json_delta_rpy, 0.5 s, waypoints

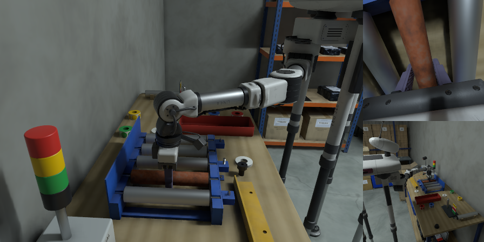R 771 425 45, 0 -1 -100, 11 99 -1, 40. Base. Camera 773 1018 500, -5 -91 -42, -100 5 1

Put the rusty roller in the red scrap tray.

{"arm": {"position": {"x": -0.1, "y": -0.1, "z": 13.4}, "grip": 0.27}, "base": {"forward": -0.1, "left": -0.1, "turn_left": 0.0}}
